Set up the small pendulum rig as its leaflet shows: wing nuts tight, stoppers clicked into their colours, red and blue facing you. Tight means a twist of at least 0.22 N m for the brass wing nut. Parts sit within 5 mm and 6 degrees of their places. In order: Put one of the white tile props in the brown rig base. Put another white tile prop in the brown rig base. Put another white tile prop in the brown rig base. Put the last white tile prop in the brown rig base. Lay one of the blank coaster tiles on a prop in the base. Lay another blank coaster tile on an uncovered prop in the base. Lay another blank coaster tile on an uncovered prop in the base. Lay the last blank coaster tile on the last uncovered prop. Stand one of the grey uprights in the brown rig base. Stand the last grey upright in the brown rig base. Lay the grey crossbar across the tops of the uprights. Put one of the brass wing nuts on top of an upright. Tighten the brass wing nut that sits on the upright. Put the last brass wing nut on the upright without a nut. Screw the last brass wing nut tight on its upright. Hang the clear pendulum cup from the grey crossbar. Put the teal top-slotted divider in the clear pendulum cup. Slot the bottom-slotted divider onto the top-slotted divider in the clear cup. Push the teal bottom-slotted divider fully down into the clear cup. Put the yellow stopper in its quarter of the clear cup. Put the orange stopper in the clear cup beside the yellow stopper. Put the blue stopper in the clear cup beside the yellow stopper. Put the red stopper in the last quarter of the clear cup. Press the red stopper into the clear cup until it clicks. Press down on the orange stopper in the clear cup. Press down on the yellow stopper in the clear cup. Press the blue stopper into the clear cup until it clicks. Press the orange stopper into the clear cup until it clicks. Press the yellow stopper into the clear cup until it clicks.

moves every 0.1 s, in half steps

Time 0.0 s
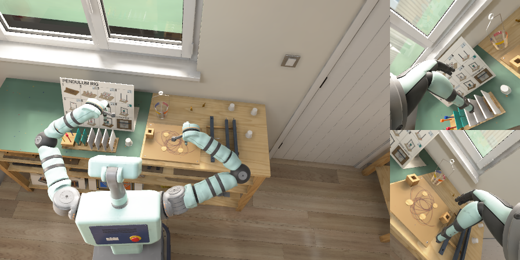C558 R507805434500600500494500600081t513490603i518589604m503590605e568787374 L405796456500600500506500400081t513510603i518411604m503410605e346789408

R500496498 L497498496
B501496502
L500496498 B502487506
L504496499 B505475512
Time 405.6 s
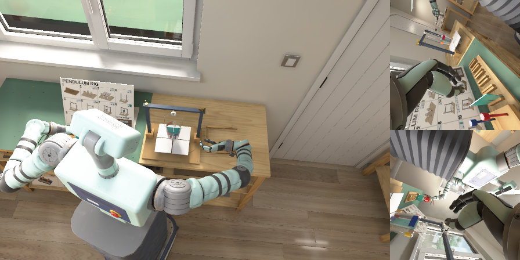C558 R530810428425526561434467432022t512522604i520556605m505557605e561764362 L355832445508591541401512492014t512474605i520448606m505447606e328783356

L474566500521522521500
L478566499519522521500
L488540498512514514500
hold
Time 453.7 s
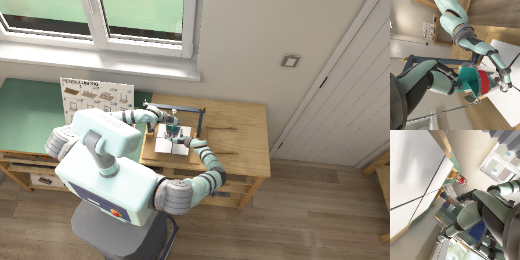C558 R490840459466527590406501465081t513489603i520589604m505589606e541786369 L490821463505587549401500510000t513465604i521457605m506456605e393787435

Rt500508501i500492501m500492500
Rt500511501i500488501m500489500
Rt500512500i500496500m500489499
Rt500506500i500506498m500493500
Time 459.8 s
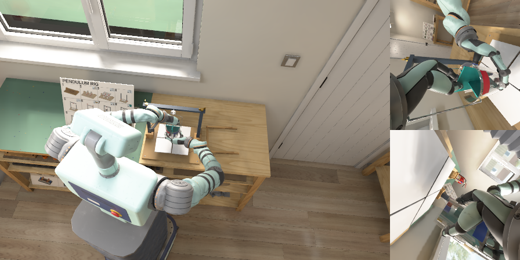C558 R490842460466527590406499465065t506502604i518579607m503581605e538787370 L490820463505587548401500511000t515465604i519457605m505456605e393787435

R499510494
R499512494
L502482498
L502482498
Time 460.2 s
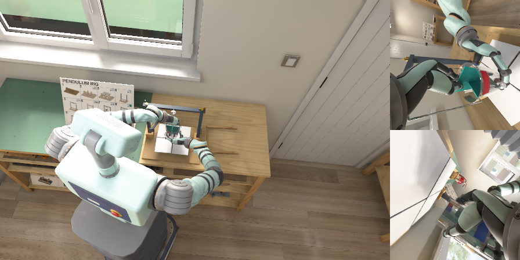C558 R490843460466527590406499465065t504503604i518579607m503581605e538787370 L490820463505587548401499511000t515465604i519457605m505456605e393787435

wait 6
L500484498
L498484498
L496484499
L493484497
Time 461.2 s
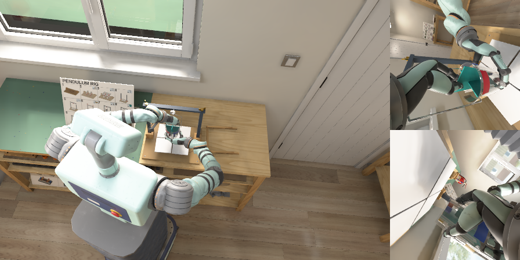C558 R490843460466527590406500465064t504503604i518579607m503581605e538787370 L489820463505587548401500511000t515465604i519457605m505456605e392787435

L493486497
R499508494500502498500 L494486499
L492486499
L492486499
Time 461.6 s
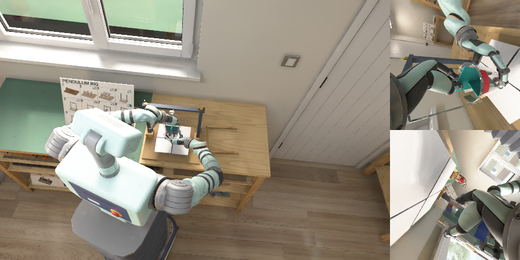C558 R489843460466526590406499465064t503503604i519579607m504581605e538788370 L488820463505587548401500511000t515465604i519457605m505456605e391787435

hold
hold
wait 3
L492488499
hold
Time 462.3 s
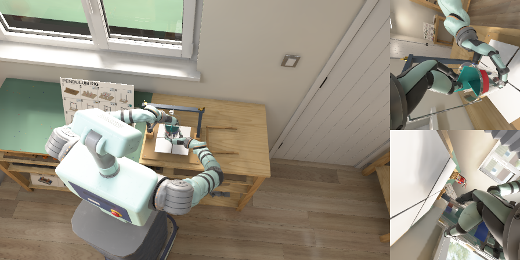C558 R489843460466526590406499465064t503503604i519579607m504581605e538788370 L488820463505587548401500511000t515464603i520456605m505456605e391787435

L490488499
L488488500
L488488502
L488488502
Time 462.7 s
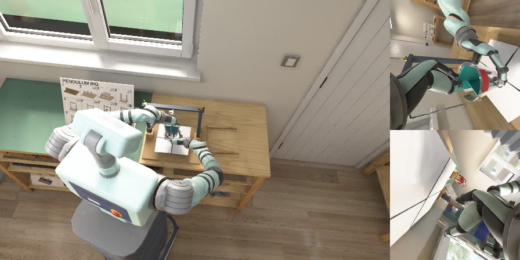C558 R489843460466526590407499464064t503504604i519580607m504582605e538788370 L487820463505587548401500511000t515463603i520455606m506455606e390787435

Rt513540493i499481501
L490488499
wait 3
L490490501
R503504493 L490492501
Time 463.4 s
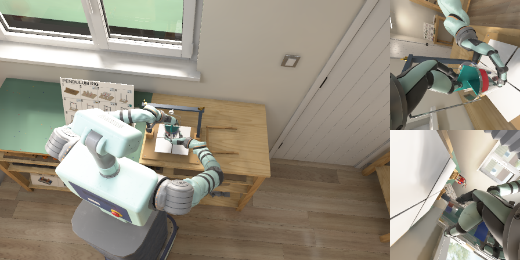C558 R489843459465527590407499464064t503504604i518580607m504582605e537788370 L487820463505587548401500511000t515463603i520454606m506454606e390787435

R503502495t514540493m500475497 L490494499
R503500495 L490494499
R503498495 L490496501
R505498495 L490498501
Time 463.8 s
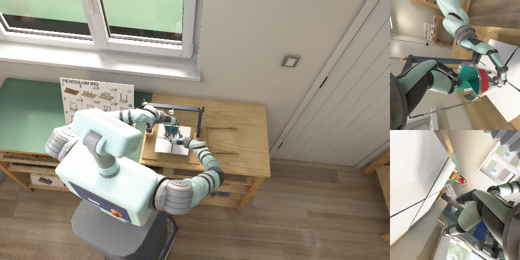C558 R489842459466527590407500464065t506504605i519580607m504582605e538787370 L487821463506587549401500511000t515462603i520454606m506454606e389787435

R506496497 L490500499500500502500
R506494497 L490502501
R506494497 L490504501
R504494497
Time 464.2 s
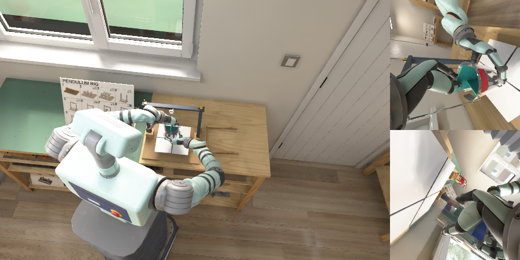C558 R489842459466527590407501464065t508504605i520581606m505583605e539787370 L487821463506587549401500511000t514462603i520454606m505454606e390787435

R504492497t508539492i498479501 L490506501
hold
R504492499
Rt505539492m499474496
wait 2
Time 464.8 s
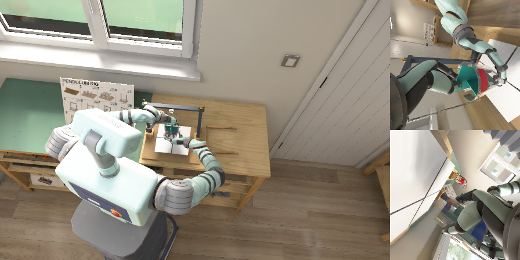C558 R489842459466527590407501464065t509505605i521581606m506583605e539787370 L487821463506587549401500511000t514462603i520455606m505454606e390787435

hold
R504496499 L490504499
R504498499t504539492 L490502499
R504500499 L490500499
R504502497 L490498499
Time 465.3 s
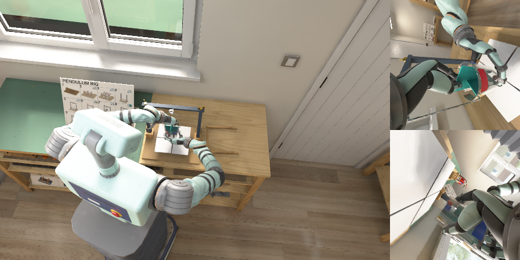C558 R489842459466527590407501464065t507505605i521581606m506583605e539787370 L487821463506587549401500511000t514462603i520454606m505454606e390787435

R504504497 L490496499
R504506497 L490494499
R504508497 L490492499
R503508495 L490490499
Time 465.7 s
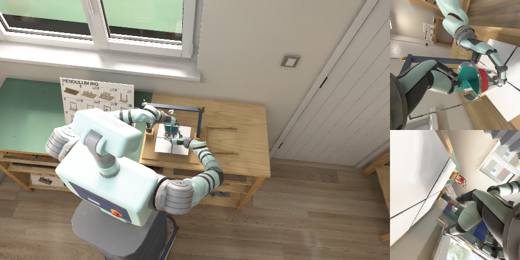C558 R489843459465527590407500464064t504505604i519581606m505583605e538788370 L487821463505587549401500511000t514462603i520454606m505454606e389787435

R503510495 L490488499
R503510495
R503510495 L492486499
R503512493
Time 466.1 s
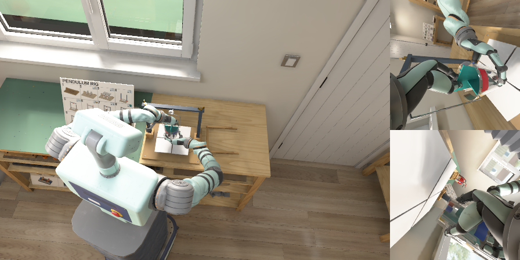C558 R489843460465527590407499464064t502506604i518581606m504584605e537788370 L487821463505587548401499511000t515462603i520454606m506454606e389787435

Rt511539493i500480502m501475497 L488486500
R505510493 L486486498
L484486500
R507508495t511531496i501483502m502478498 L484486500
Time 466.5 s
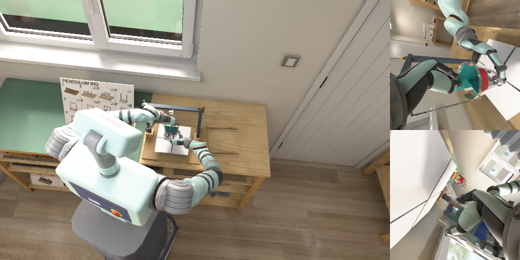C558 R489844459465526590407499464065t502506604i518582606m503584605e537788370 L486821463505587548401500511000t515461602i520452606m506452607e389787435

Rt511525499i501487502m502481499 L482486501
Rt511520499i501489501m502483499
Rt510517500i501490502m501484500 L484488500t503472480m497524485
Rt505521498i500489501m501482499
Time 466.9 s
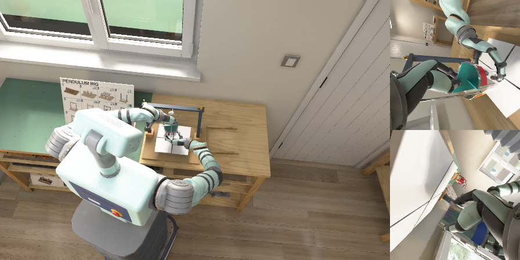C558 R490845459466527590407499464057t509512605i519580607m505583605e537788370 L485820463505587549401500511000t516459602i520451607m506453607e388787436

Rt501513498i500491501
Rt500519495i500483498m500475497 Lm497521487
Ri500483499
Rt502530491i500479498m500471496
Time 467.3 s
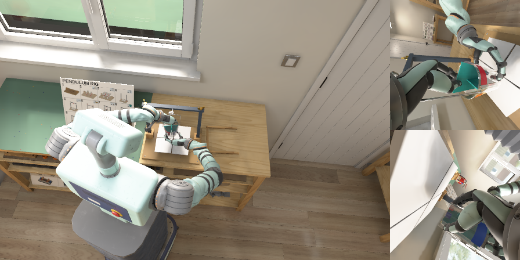C558 R490845459466527590406499465056t509511604i520577606m505581605e537789370 L485820463505587550401499510000t516459602i520450607m506453607e388787435

Rt503536489i499479498m500471495
Rt502531491i499482499m501474496
Rt501521496i500488500m501482499
Rt500507499i500496500m500494500 L493494497
Rt500499500i500501500m499500500 L497496496
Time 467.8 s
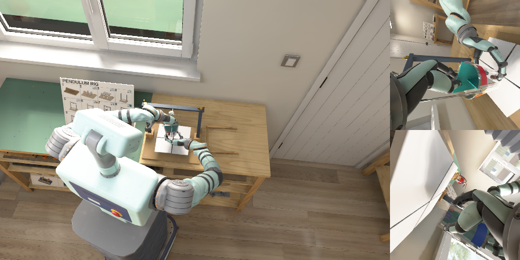C558 R490845459466527590406499465057t508510604i520577605m505582605e537789370 L485820464505587550401499510000t516459602i520451607m506453607e388787435

R500498500t500499500m500501500 L502496498
Rt500498500i500501500m500501500 L506498497
R498496502t500498500i500502500m500502500 L508500499
Rt501494500i500506500m500505500 L510502499
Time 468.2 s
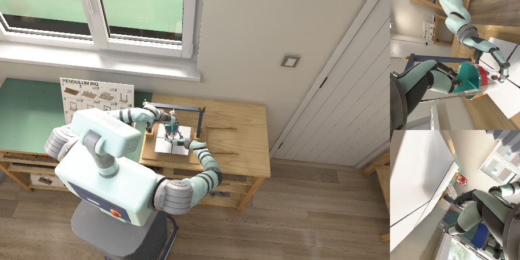C558 R490845459467527590406500465063t509506604i520580605m505584605e537788370 L487820464504587549401499511000t516460602i520451607m506454606e390787436

Rt502483499i500507500m500507500 L512500498
R498494498t503480497i500505500 L510498497
Rt504482495i500504499m501502500 L506498497
R498496498t502495499 L504498499
